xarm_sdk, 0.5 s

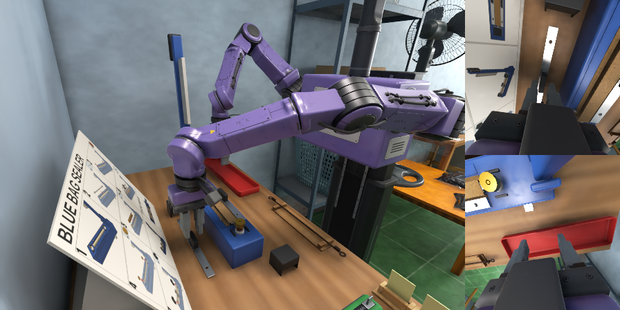R 433 -215 901, 0 0 -100, 0 -100 0, 60. L 638 48 848, 0 0 -100, -100 0 0, 22. Base. Camera 788 493 1231, -46 -81 -37, -87 49 3
right.set_servo_cartesian([432.9, -214.7, 901.0, -180.0, 0.0, 0.3])
right.set_gripper_position(545)
left.set_servo_cartesian([638.1, 47.5, 848.5, -179.9, -0.1, -89.8])
left.set_gripper_position(198)
base.move(0.0, 0.0, 0.0)

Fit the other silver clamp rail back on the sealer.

right.set_servo_cartesian([433.0, -214.6, 900.8, -180.0, 0.0, 0.3])
left.set_servo_cartesian([637.2, 48.1, 820.5, -180.0, -0.1, -89.9])
